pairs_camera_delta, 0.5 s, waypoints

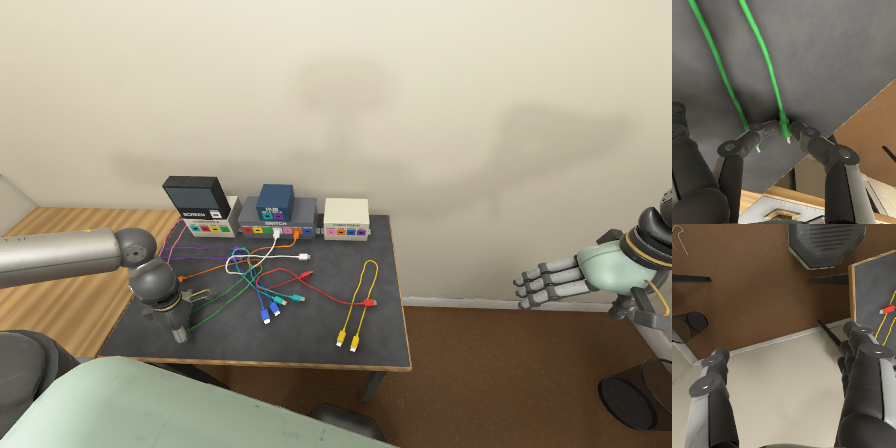R 414 137 448, 0 67 74, -97 -19 17, 126, tips 0 -75 145, 23 74 147, 0 74 147, -23 74 147. L -395 277 669, -12 71 69, 42 67 -62, 10, tips 0 16 145, 23 -102 129, 0 -12 146, -23 -103 129. Base. Camera 701, 0 -67 -74

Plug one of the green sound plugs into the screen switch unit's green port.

R: position x=-2 y=-1 z=+0 rotation rx=-0.1 ry=+0.0 rz=+0.0 index index_x=+0 index_y=+0 index_z=+0 middle middle_x=+0 middle_y=+0 middle_z=+0 ring ring_x=+0 ring_y=+0 ring_z=+0 | L: position x=+16 y=-46 z=-23 rotation rx=+0.7 ry=+4.0 rz=+4.2 grip=-10 thumb thumb_x=+0 thumb_y=-13 thumb_z=-6 index index_x=+0 index_y=+6 index_z=+5 middle middle_x=+0 middle_y=+21 middle_z=-10 ring ring_x=+0 ring_y=+6 ring_z=+5 | base forward=+0 left=+0 turn_left=+0.0
